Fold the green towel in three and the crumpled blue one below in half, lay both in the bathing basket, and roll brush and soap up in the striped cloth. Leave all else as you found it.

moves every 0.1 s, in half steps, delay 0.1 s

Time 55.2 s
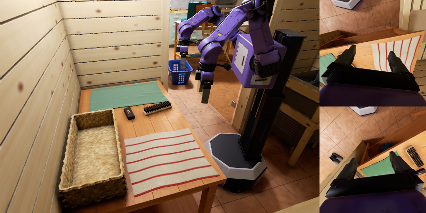C533 R541609534500600500491500400094e595541597 L554609431500600500491500400094e611522485

hold
R500494500 L500494500
R500480500e500482500 L500480500e500482500
R500464500e500464500 L500464500e500464500
R500456500e500452500 L500456500e498452501
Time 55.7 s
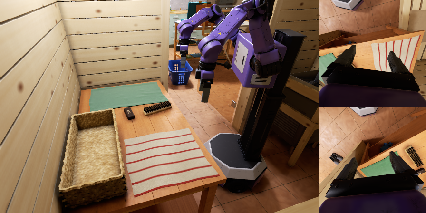C533 R541607534500600500491500400094e595540597 L554606431500600500491500400094e611522485

R503462501e498460501 L503462501e497458499
R500478500e498476501 L501478502e500474500
L500492500
hold
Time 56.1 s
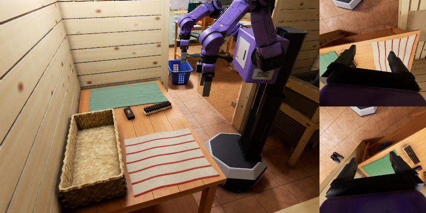C533 R541601534500600500491500400094e595533597 L554600432500600500491500400094e611514485

hold
hold
hold
hold
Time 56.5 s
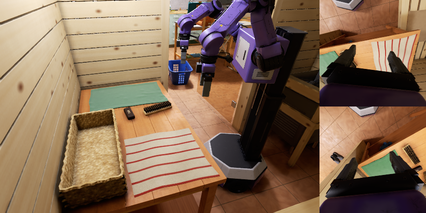C533 R541601534500600500491500400094e595533597 L554600431500600500491500400094e611514485

R498500501501502502500
R494500502502506506500
R491502504504512509500
R487502505504516514500
R483502505505518517500
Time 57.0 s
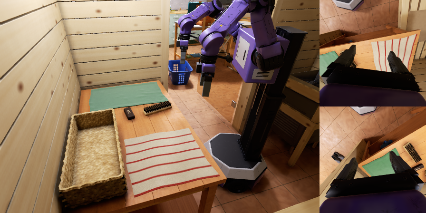C533 R540601534498600501489501401094e595532597 L554600431500600500491500400094e611514485

R479502507505522522500
R476502506504526524500
R475500506502528530500
R471498504501530532500
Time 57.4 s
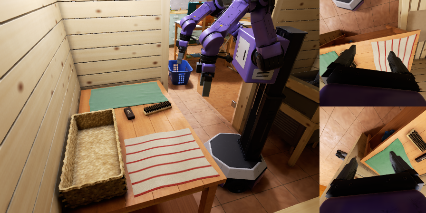C533 R536602535484599506473501404094e597530596 L554600431500600500491500400094e611514485

R470496502497532534500
R468494501494534537500
R469492498489532540500
R471488493482532540500
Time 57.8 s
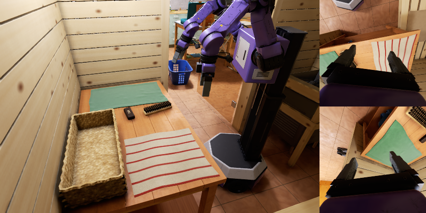C533 R530601536465593510454492411094e600527594 L554600431500600500491500400094e611514485

R474486489478530540500
R477486486473528540500
R483486481470524537500
R488486477465522535500e523482492
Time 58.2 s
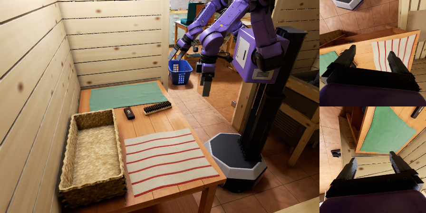C533 R525599534443582508443467425094e603524593 L554600431500600500491500400094e611514485

R495488472461518530500e526480489
R503492471456516525500e528480488
R508494468454512520500e527480491
R513498470452508514500e525482494
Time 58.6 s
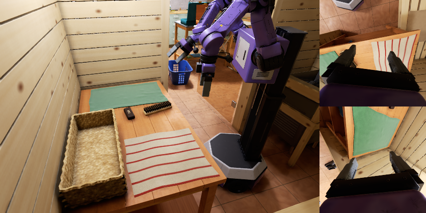C533 R523597530429571499443442441094e607521591 L554600431500600500491500400094e611514485

R517504473453502507500e524482496
R519508479455498502500e524484501
R520512485456494495500e521486504
R522518495462490488500e519488509
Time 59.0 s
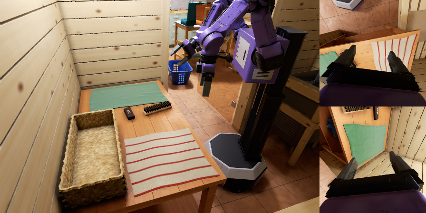C533 R526597524424561479447422467094e612517590 L554600431500600500491500400094e611514485

R525524509468486481500e518490516
R529534527476484475500e514492522
R535544546486482467500e510494528
R540556570498482460500e508496534
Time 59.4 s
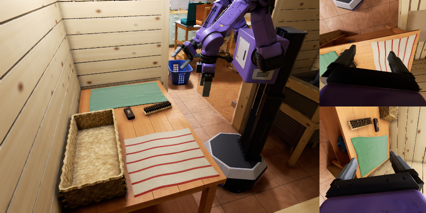C533 R531601525433562460441422479094e615515593 L554600431500600500491500400094e611514485

R548566593507484456500e509498535
R553570614517490454500e507500536
R558570627524494455500e506500534
R560568637531498454500e504502531
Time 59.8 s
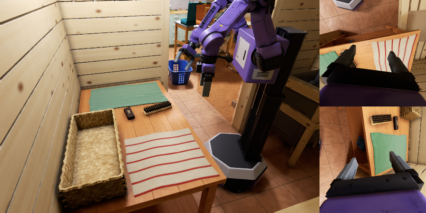C533 R538612538453576455427438472094e617515600 L554600431500600500491500400094e611514485

R559560640534502457500e505502526
R556550637536506461500e504504524
R553540630536508467500e504502520 L500500500
R549532616533508471500e503502516
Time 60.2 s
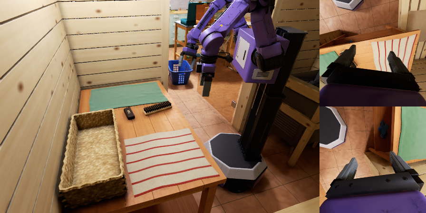C533 R551625567481594473412471462094e618515606 L554600431500600500491500400094e611514485

R543524601529508477500e501502513
R533516584524506481500e500502511
R526510565521506487500e501502506
R517506545516504491500e502502504
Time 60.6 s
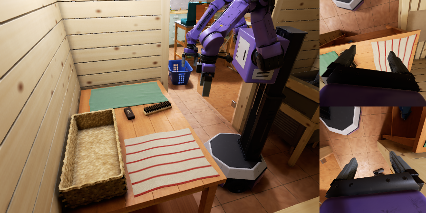C533 R559630586494599491408491463094e619516610 L554600431500600500491500400094e611514485

R509502522
R503500507
R500500500502500499500
hold
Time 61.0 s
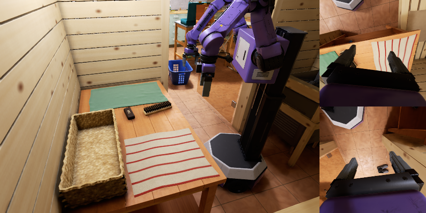C533 R562631593500600500407500464094e619516611 L554600431500600500491500400094e611514485

hold
R500498500500500500495 L489514541500514500495
R500498500500500500490 L481526584500526500490
L475534610500534500500
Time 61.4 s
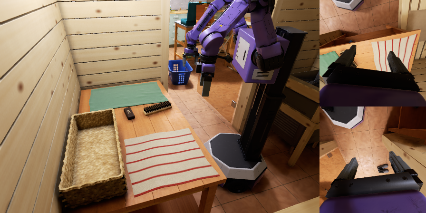C533 R562631593500600500407500464089e619516610 L554601433500600500489500401089e611514485

R499502503498500501495 L475534615500536500495e520494511
L476536612500536500500e521488489
R499500498500500500496 L478534612503536501496e516486480
R501498497 L485534608503536501500e509490481
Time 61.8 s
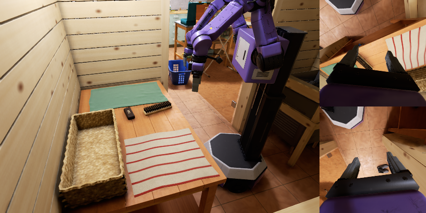C533 R562631594500600500407500464079e619516611 L549608455500600499466499406079e615514489

R500498500500500500495 L490532611503534501495e506494484
L501532610500534500500e505496485
R501500502500500500496 L511530608500532500496e504496490
R500500500 L523528605503532501500e503494488
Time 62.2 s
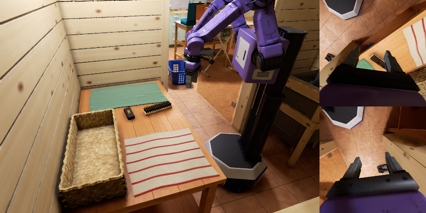C533 R562631593500600500407500464070e619516611 L547614475500600499446500416070e616513487

R499500498500500500496 L530528602503530501496e504496490
L540526600502528499500e506496489
R500500500500500500497 L548524599502528499497e506498493
L557522599502528499500e504496490
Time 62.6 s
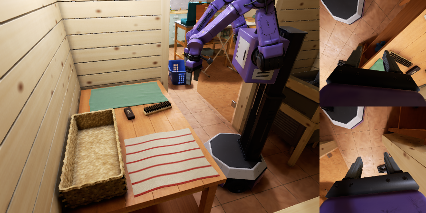C533 R562631593500600500407500464062e619516611 L552620495500600499430500428062e617512486

R501500502500500500496 L565524596502528499496e500496489
L569524597500526500500e495500493
R500500500500500500497 L570524594500526500497e488502497
L569522597502526499500e480508498
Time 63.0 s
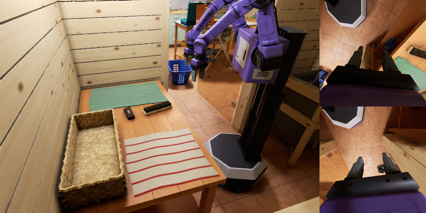C533 R562631594500600500407500464055e619516611 L564624514500600499418500442055e617511485

R500498500500500500496 L569522597502526499496e470512502
L569524597502526499500e465518510
L564522590502524499500e463520516
L543514560502516499500e473516514
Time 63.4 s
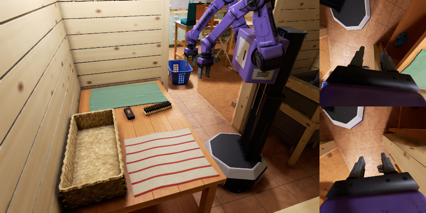C533 R562631594500600500407500464048e619516611 L577629532500600499409499458048e613513486

L520506526502508499500
hold
hold
hold
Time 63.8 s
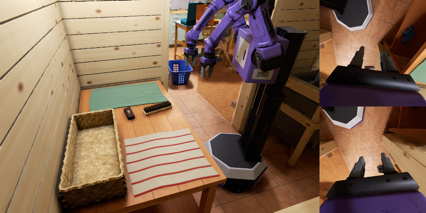C533 R562631594500600500407500464048e619516611 L583631540500600500406500465048e610515488

hold
B500500501
B501500507
L500500500 B504500519
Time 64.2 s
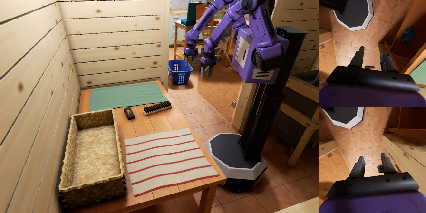C533 R562631594500600500407500464048e619516611 L583631540500600500407500464048e610515487

R498500496 B507500534
B510500546
B512501557
L498500496 B514501566
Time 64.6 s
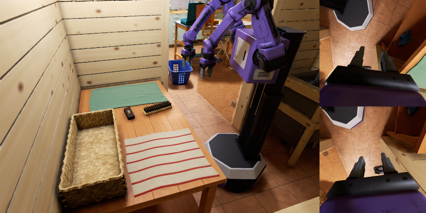C533 R554631584500600500410500456048e609516606 L580631533500600500410500456048e611515483

R499500498 B515501571
B515501574
B515501575
B515501573
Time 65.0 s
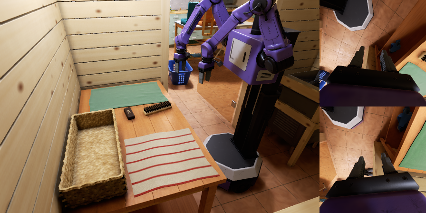C533 R539631560500600500421500438048e588516593 L575631515500600500421500438048e616515473

B514501567
B513501560
B511501550
B508500539
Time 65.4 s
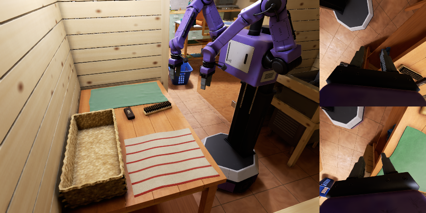C533 R529631534500600500436500423048e570516576 L573631497500600500435500424048e622515464

B505500525
R502498504 B503500512
R502498506 L500500504 B505500503
B512500499
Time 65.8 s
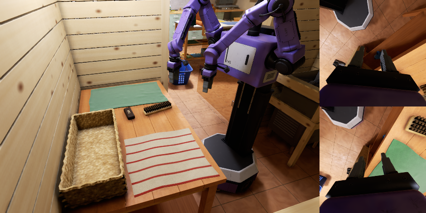C533 R527631522500600500442500418048e564516568 L574631489500600500442500418048e625515461

R498502501 B523500499
R494504496 B535500499
B544500500
L496502495 B552500500
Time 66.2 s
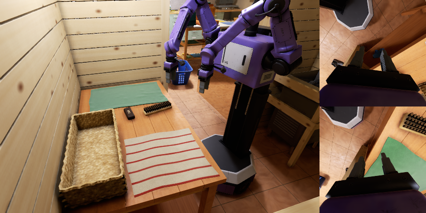C533 R519630519500600500442500418048e556516564 L566630486499600500442500418048e617515457

B558500500
B563500499
B566500499
B567500500
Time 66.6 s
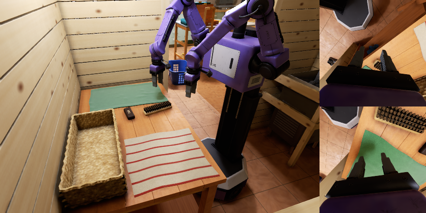C533 R500631508500600500442500418048e535516552 L548631475500600500442500418048e595515445

B567500500
B564500500
B560500500
B553500500
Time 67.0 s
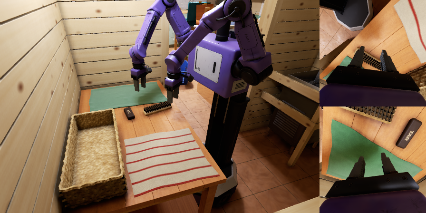C533 R472631493500600500442500418048e510516538 L519631460500600500442500419048e570515431

B546500500
B537500500
B527500500
B515500500
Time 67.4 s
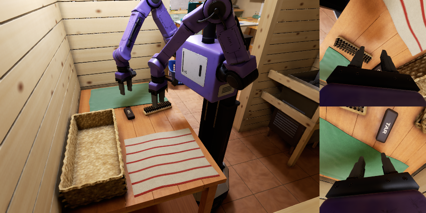C533 R454631483500600500442500418048e492516529 L501631450500600500442500419048e552515421

B506500499
B502500492
B502500479
L498500501 B504500465
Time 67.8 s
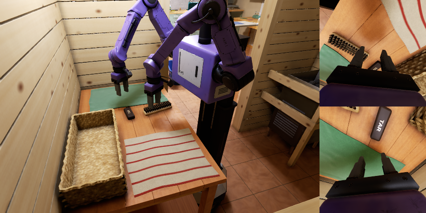C533 R450631482500600500442500419048e488516527 L497631448500600500441500419048e548515419

R496502502 B506500454
R497502503500502500500 L497500503 B507500444
B508500435
R503498503 B509499429
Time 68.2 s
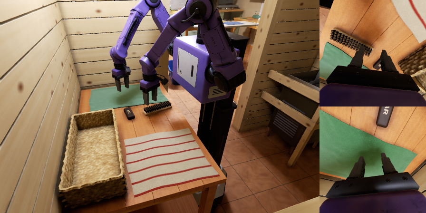C533 R449631497500600500431500427048e492516536 L491631457500600500431500427048e538515422

B510499425
B510499424
B510499425
L500500500 B510499428
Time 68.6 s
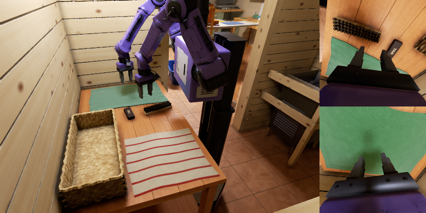C533 R451631522500600500417500445048e502516551 L483631474500600500417500444048e521515429

B509500433
B508500440
B507500449
B505500461
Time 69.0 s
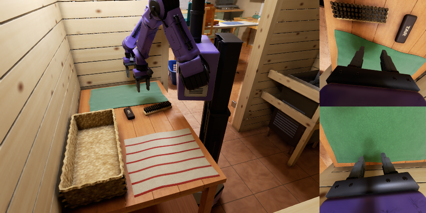C533 R457631544500600500407500463048e514516562 L479631490500600500407500462048e507515439

R499500498 B503500474
L501500497 B502500487
R498498496 L500500496
hold
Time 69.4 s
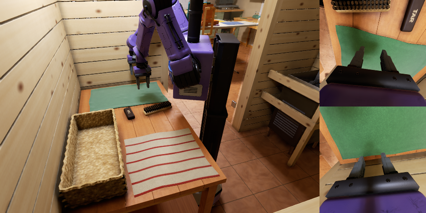C533 R462631553500600500404500471048e519516565 L479631498500600500404500470048e502515444

R499500498
hold
hold
R500508500500500500503 L500506500500500500503
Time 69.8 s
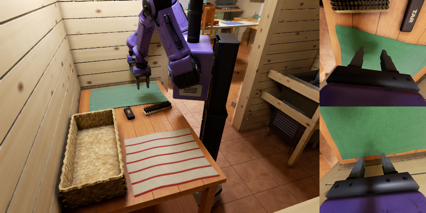C533 R461631552500600500404500471048e519516565 L479631497500600500404500470048e502515443

R497544503 L496544500e476520519
R497578508 L493578499500502500500e453538533
R495568509500502500500 L493570499e442540516
R495534504 Le444530485
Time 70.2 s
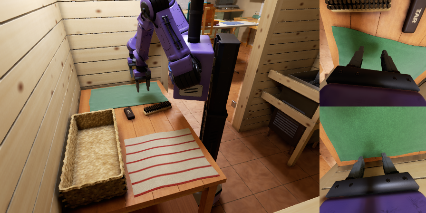C533 R461638553500600500404500471051e513519565 L478638497500600500404500471051e498519447

Le442526461
L506498498e441530453
Le440536451
R499516503 L498516501e447542468
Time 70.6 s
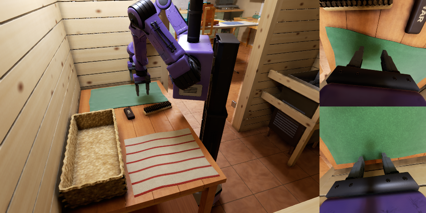C533 R461642553500600500404500472051e510521564 L478642497500600500404500471051e486524441

R498548505 L494548501e460542502
R498570505 L494570501500502500500
R499572503 L497572499
R499552503 L500552500
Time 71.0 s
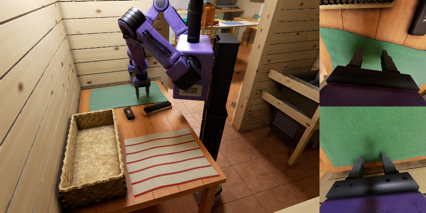C533 R460649554500600500404500472051e505524564 L477649497500600500404500471051e478532440

R500526500 L502526499
R502508499 L502508499
hold
hold
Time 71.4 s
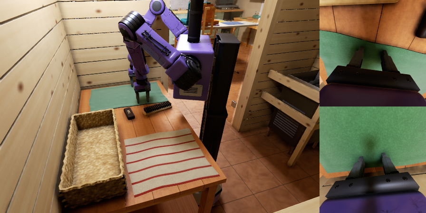C533 R460655554500600500404500472051e501528563 L477656497500600500404500472051e477535444

R502506499499500498495 L500506500499500498495
hold
L498504501
hold
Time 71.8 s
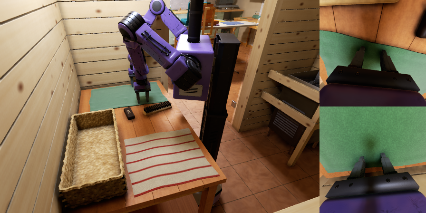C533 R460655554500600500404500472046e501528563 L477656497500600500404500472047e477535444

R500506500500500500490 L498504501500500500490
R501506497500500500490 L499504503500500500490
R501506497500500500490 L499504503500500500490
R500506496499500498490 L500504504500500500490
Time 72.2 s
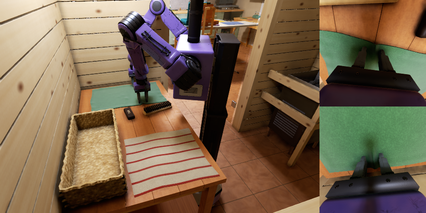C533 R460655554500600501404500471036e501528562 L477655497500600500404500472037e477535444

R500506496499500498490 L500504504500500500490
R500506496497502499490 L498504505500500500490
R502506495498502501491 L498504505500500500491
R502506495500500500491 L498504505500500500491
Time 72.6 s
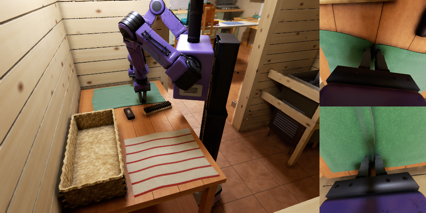C533 R460655553500600501404500472017e501528562 L477655498500600500404500472017e477535445

R503506497499500498495
R503506497499500498495
hold
hold
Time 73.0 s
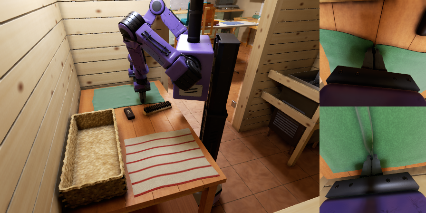C533 R460655553500600500404500472005e501528562 L477655498500600500404500472009e477536445

R490464496 L488464497
R478424494 L477424492e505472439
R465394493 L467394488
R461392490e548468516 L463392483
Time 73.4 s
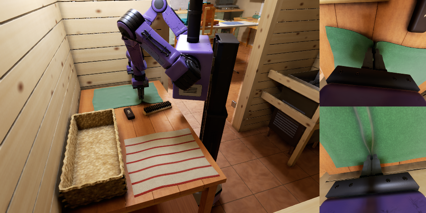C533 R458649552500600500404500472005e504525562 L474649498500600500404500472009e478533440

R448398485499500503500 L448400481498500501500
R434410482498500505500 L435410480497500503500
R420422480498500505500 L422422479496500506500
R411434475499500507500 L413432474497500508500
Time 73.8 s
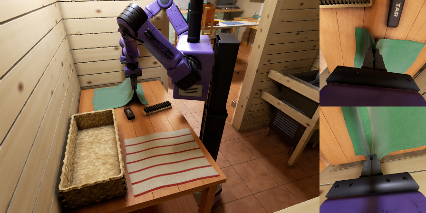C533 R447628549498600499404498472005e511520564 L464628494498600500404498472008e480528427

R403452472498500510500 L402450470498500510500e496504471
R395470468495500513500 L395470468497500512500e487512479
R392496470495500515500 L393496469495500513500e480520493
R392518470495500515500 L394518471493500514500e477524503
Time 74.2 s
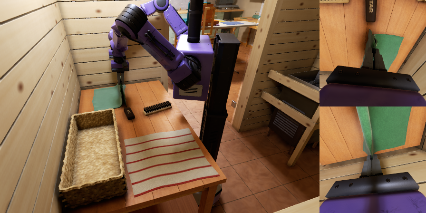C533 R429620544492600497404492472005e506523561 L445620488491600498404491472008e480528421

R399542471496500517500 L399542471494500516500e472532510
R406558473494500518500 L406558473495500515500
R416574475495500515500 L418574476497500514500
R426584479497500512500 L428584478497500512500
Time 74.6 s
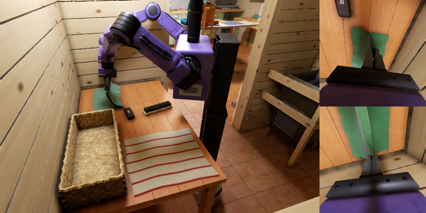C533 R412626539485599495405484472005e494534557 L428626484484599495405483472008e475534422

R438590483498500512500 L438588483498500510500
R451588486498500510500 L451586486499500507500e469552520
R466582491499500507500 L466582493501500506500e473550518
R478572494500500504531 L481572495500500504528e478544514
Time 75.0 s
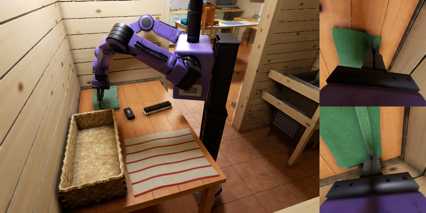C533 R399644535479597493406477473005e484549553 L415644479478597493407477473008e468543426

R488542498 L491542499e489526509
R496506502501500502537 L498506501500500500534
R508452503501500497500 L508452503503500497500
R515416505502500495500e520450511 L517414504504500494500
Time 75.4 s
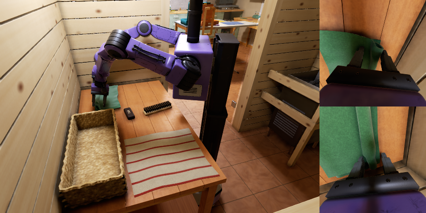C533 R396650535478597493407477473050e481556552 L413650479478597492407476473050e466549428

R512424503 L514424503
R507462501501500497500 L510464502
hold
hold
